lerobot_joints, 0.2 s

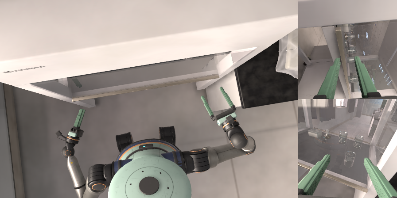R joints 3 64 67 143 -87 88 20, 336 -335 275, 93 24 -29, 27 -96 6, 80. L joints -38 23 34 129 -67 38 18, 379 309 23, 89 -46 1, -1 1 100, 33. Torso joints 112. Camera 247 -32 1431, 10 -2 -100, -16 -99 0
{"right_j1.pos": 2.6, "right_j2.pos": 63.6, "right_j3.pos": 67.0, "right_j4.pos": 142.7, "right_j5.pos": -87.0, "right_j6.pos": 87.5, "right_j7.pos": 19.7, "right_grip.pos": 100, "left_j1.pos": -37.6, "left_j2.pos": 22.5, "left_j3.pos": 34.0, "left_j4.pos": 129.0, "left_j5.pos": -66.6, "left_j6.pos": 38.0, "left_j7.pos": 18.4, "left_grip.pos": 41, "t1.pos": 112.4}

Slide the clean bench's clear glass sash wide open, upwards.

{"right_j1.pos": 2.6, "right_j2.pos": 63.5, "right_j3.pos": 66.9, "right_j4.pos": 142.7, "right_j5.pos": -87.0, "right_j6.pos": 87.5, "right_j7.pos": 19.7, "right_grip.pos": 100, "left_j1.pos": -35.6, "left_j2.pos": 23.4, "left_j3.pos": 32.1, "left_j4.pos": 127.3, "left_j5.pos": -67.5, "left_j6.pos": 37.1, "left_j7.pos": 18.4, "left_grip.pos": 41, "t1.pos": 112.4}
